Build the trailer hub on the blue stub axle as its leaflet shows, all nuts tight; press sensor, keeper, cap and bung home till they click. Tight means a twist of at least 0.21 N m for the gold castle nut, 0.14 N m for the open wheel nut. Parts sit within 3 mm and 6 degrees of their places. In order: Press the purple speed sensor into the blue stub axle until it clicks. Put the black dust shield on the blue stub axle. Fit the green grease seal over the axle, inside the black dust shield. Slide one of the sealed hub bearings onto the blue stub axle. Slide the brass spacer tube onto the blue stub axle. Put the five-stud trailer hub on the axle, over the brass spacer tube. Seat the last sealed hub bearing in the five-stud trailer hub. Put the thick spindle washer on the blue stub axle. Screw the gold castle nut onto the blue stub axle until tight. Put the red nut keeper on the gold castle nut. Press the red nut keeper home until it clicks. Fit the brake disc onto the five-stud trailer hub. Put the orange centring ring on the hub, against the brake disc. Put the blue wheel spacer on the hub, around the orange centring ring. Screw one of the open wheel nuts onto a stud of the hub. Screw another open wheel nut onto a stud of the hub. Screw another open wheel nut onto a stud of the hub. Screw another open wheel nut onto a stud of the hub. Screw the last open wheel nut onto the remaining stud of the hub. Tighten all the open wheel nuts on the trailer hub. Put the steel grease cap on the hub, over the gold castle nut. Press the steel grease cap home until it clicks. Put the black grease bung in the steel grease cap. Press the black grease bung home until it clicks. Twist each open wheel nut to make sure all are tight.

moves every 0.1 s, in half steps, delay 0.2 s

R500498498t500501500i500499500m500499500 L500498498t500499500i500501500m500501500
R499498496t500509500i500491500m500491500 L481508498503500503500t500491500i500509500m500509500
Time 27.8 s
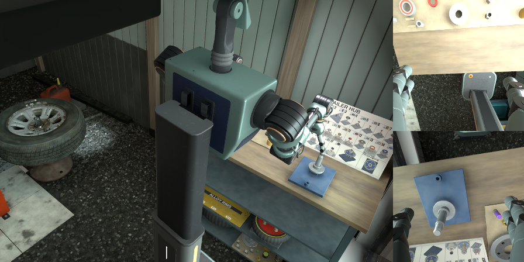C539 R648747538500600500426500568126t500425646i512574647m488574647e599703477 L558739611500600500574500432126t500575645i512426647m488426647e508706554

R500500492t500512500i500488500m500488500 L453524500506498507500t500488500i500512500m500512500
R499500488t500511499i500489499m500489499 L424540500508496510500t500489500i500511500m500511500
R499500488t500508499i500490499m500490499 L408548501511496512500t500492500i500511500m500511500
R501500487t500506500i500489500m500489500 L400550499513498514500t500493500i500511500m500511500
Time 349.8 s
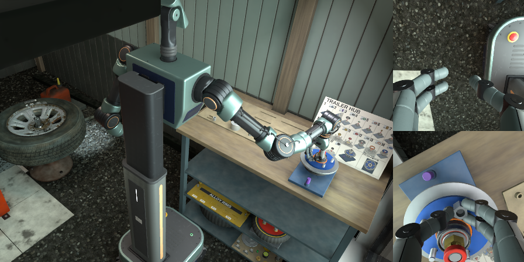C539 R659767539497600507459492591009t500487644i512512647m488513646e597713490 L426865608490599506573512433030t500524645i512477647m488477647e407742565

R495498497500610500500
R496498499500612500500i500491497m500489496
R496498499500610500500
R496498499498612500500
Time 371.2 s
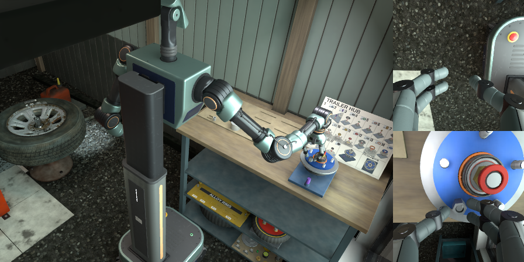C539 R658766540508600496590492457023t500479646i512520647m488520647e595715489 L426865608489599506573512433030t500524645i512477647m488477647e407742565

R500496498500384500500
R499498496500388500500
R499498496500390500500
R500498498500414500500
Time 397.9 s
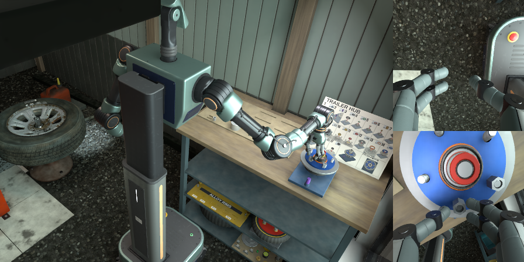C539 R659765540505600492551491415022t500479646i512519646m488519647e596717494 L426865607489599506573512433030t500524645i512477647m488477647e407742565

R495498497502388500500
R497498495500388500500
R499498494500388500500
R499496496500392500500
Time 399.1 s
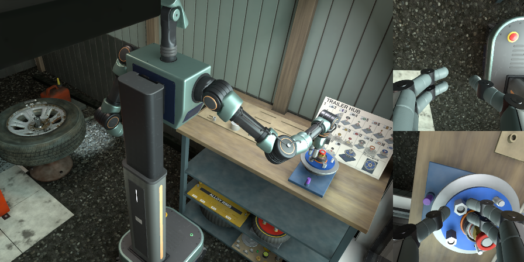C539 R659765539501600508522491597023t500479646i512519646m488519647e596710484 L426865607489599506573512433030t500524645i512477647m488477647e407742565

R500496502502434500500
R498496500500472498500
R498498498500494498500
hold
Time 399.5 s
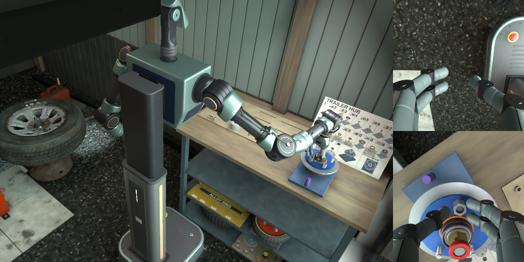C539 R660765539495600508456491589023t500479646i512519646m488519647e597712489 L426865607489599506573512433030t500524645i512477647m488477647e407742565

R498500498t500505500i500496501m500495500
R498506498500496500500t500506500m500494500
R498512498500492500500t500506500i500495500m500494500
R496510501t500506500i500494500m500499500
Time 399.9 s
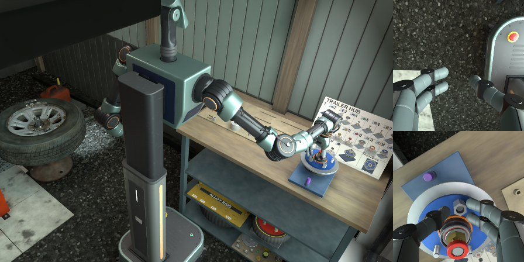C539 R660765539496600508454491588021t500480646i512519647m488519647e597712489 L426865607489599506573512433030t500524645i512477647m488477647e407742565

Rt500506500i500498500
R498500498500506500500t500503499i500498499m500496499
R496498499500520500500t500507496i500495497m500492497
R494498499500554500500t500510495i500491496m500488496
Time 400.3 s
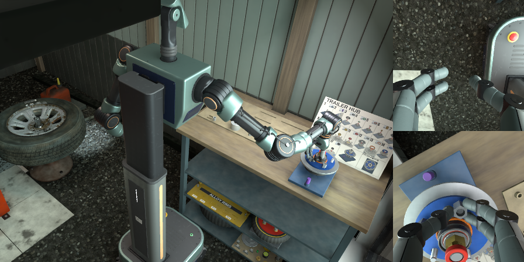C539 R660767539496600508451491587012t500486646i512514648m488516647e597713490 L426865607489599506573512433030t500524645i512477647m488477647e407742565

R493498497500588500500t500507497i500494498m500493498
R493498497500604500500t500507497
R494496499500608500500t500508497m500493498
R494498499500610500500t500509496i500493497m500492497
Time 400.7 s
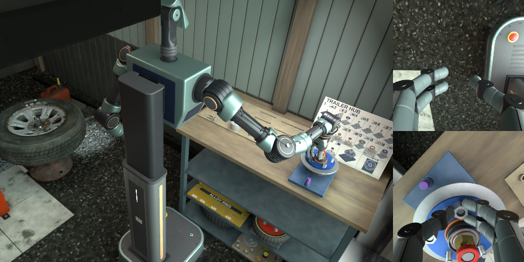C539 R659767539499600509485491599010t500487645i512513646m488514647e596712487 L426865608489599506573512433030t500524645i512477647m488477647e407742565

R494498501500610500500t500510496i500492497m500491497
R494498501500610500500t500508497i500493498
R494498501500610500500t500506497i500495498m500493497
R496498501500610500500t500507497i500494498
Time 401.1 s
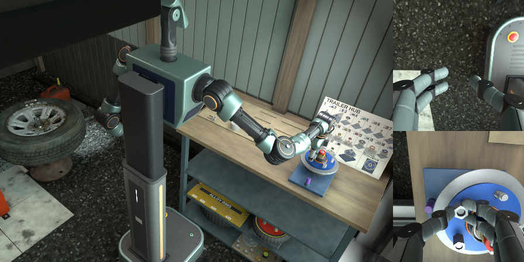C539 R659767539505600507559491580010t500487645i512514646m488514647e595711483 L426865607489599506573512433030t500524645i512477647m488477647e407742565

R497498503500614500500
R497498503500618500500t500508497
R498498502500618500500t500509496i500492497m500492497
R498496500500616500500t500508497i500493498
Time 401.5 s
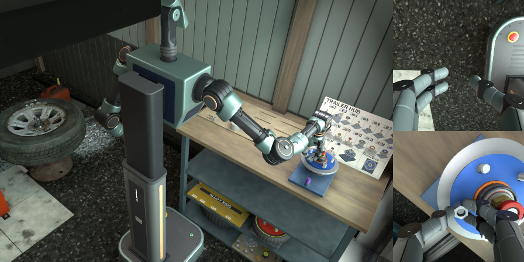C539 R658767540509600501599491514010t500487645i512514647m488514647e595713485 L426865608489599506573512433030t500524645i512477647m488477647e407742565

R500496500500616500500t500509496i500493497
R500498500500616500500i500492497m500491497
R500498500500616500500t500510496i500493497m500492497
R500496498500616500500
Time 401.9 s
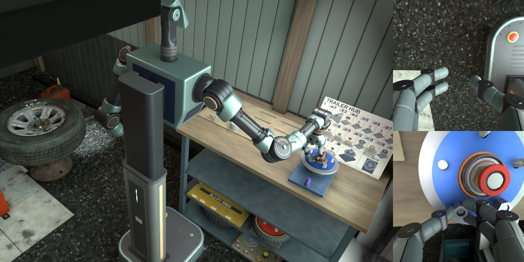C539 R659767540507600495576491436010t500487645i512513646m488514646e595717492 L426865608489599506573512433030t500524645i512477647m488477647e407742565

R500496498500616500500
R500498498498614500500
R500498498498614500500
R499496496500586500500
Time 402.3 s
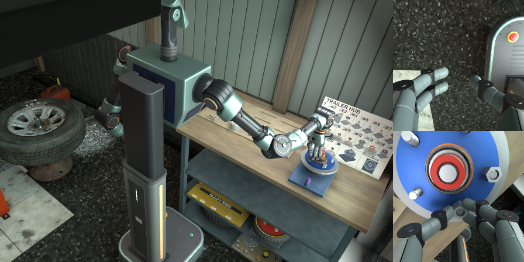C539 R659767541500600492503492400009t500487645i512513646m488513646e596718498 L426865608489599506573512433030t500524645i512477647m488477647e407742565

R497496497500544500500
hold
hold
Rt500507497i500496498m500495498
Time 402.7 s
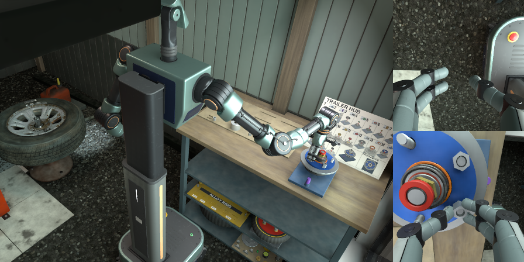C539 R660767540495600493447491416009t500487645i512513646m488513646e597717500 L426865607489599506573512433030t500524645i512477647m488477647e407742565

R493494497500496498500t500502499i500499499m500499499
R493488497500476498500t500499500i500501500m500501500
R494482499500452500500t500498500i500502500m500503500
R494484501500424500500t500498499i500504500m500504500
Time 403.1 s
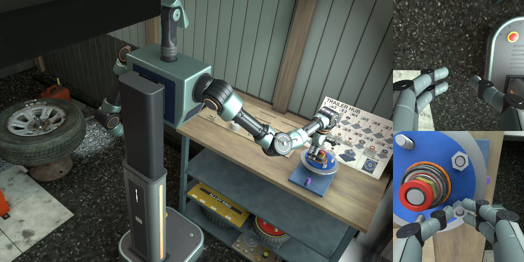C539 R660767540496600492448491415011t500485646i512513646m488513646e597717500 L426865607489599506573512433030t500524645i512477647m488477647e407742565

R494490501500402500500t500497499i500505500m500505500
R494496499500390500500t500496499
R496498499502390500500t500497500
R496498499502390502500
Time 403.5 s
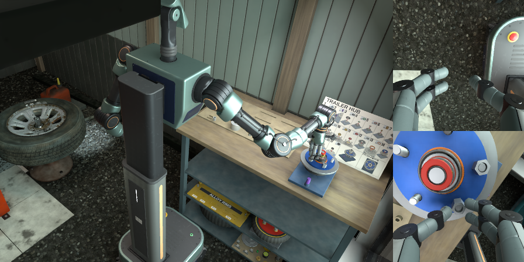C539 R659765540501600491504491401019t500481645i512517646m488518646e596717498 L425865607490599506573512433030t500524645i512477647m488477647e407742565

R495496497500390500500
R493498497500388500500
R495496497500390500500
R497496497500388500500
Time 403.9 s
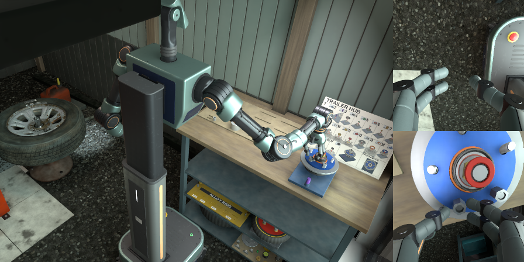C539 R659765540507600494573491433023t500479645i512519646m488519646e595716493 L426865607489599506573512433030t500524645i512477647m488477647e407742565

R497498495500392500500
R497498495500390500500
R499498496500390500500
R501496496500388500500
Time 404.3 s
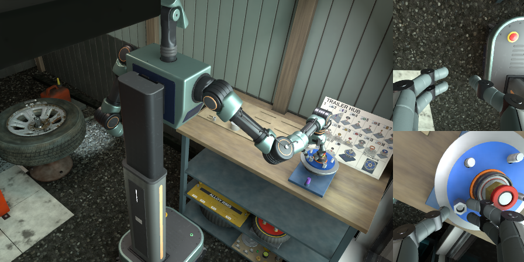C539 R658765540509600500599491505023t500479645i512519646m488519646e595713486 L426865607489599506573512433030t500524645i512477647m488477647e407742565

R499498496500390502500
R499498496500392500500
R502498500502392500500
R502498500500388500500
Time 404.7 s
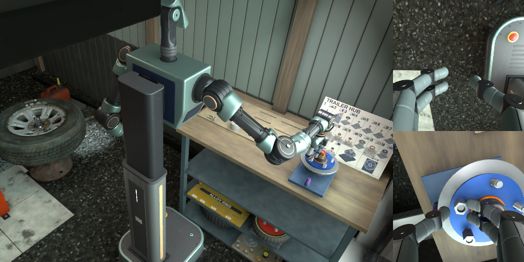C539 R659765539505600506565492575023t500479645i512519646m488519646e596710483 L426865607489599506573512433030t500524645i512477647m488477647e407742565

R500498500500390500500
R500496500500390500500
R502496502500394500500
R500498502500432500500
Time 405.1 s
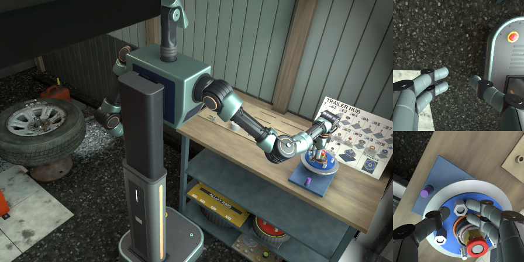C539 R659765539499600509492491599023t500479645i512519646m488519646e596710485 L426865607489599506573512433030t500524645i512477647m488477647e407742565

R498498500
R498498498500496498500
hold
R496496499
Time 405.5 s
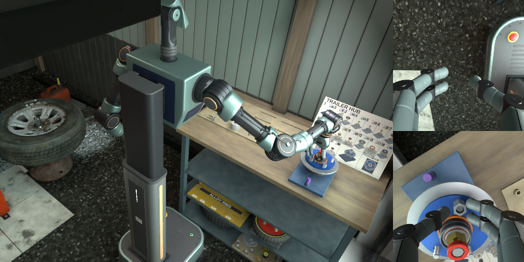C539 R660765539495600508454491588023t500479645i512519646m488519646e597712489 L426865607489599506573512433030t500524645i512477647m488477647e407742565

hold
hold
R498506500500496500500t500503500i500497500m500497500
R498514500500494500500t500504500m500496500
